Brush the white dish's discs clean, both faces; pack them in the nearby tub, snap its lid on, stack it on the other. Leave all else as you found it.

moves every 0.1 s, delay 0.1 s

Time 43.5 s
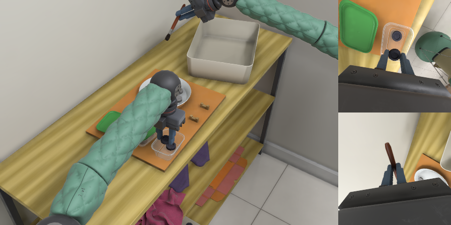C542 R508679584419552526554584502011e666688529 L497725464500600500587500451032e444682350

L500525498
L500526499
L500524499
L500519499e499511501
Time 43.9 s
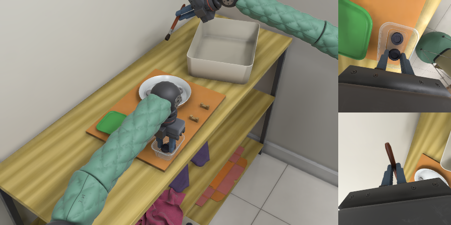C542 R508680584419552526554584502011e666688529 L497736464500600500587500451032e443688350

L500511498
L500503498501499500510
L500500499500500500503
L500497499500500500500
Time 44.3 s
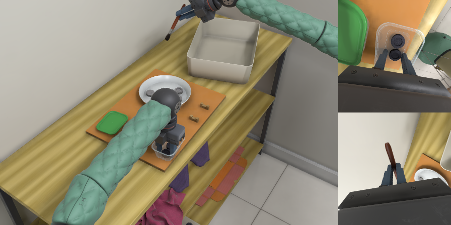C542 R508679584419552526554584502011e666688529 L497739464500600500587500451039e443689349

L500487499
L500474499
L500460502
L500455509500501500506e506481514
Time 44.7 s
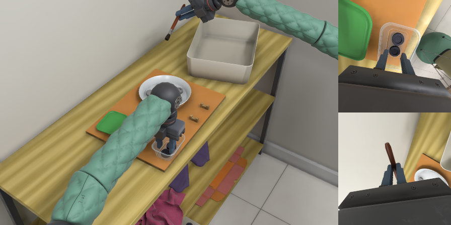C542 R508680584419552526554584502011e666688529 L497730464500600500587500451035e443685350

L500467526500503500500
L500484543500506500500
L499497552500506500500
L498501554500506500500e520504551
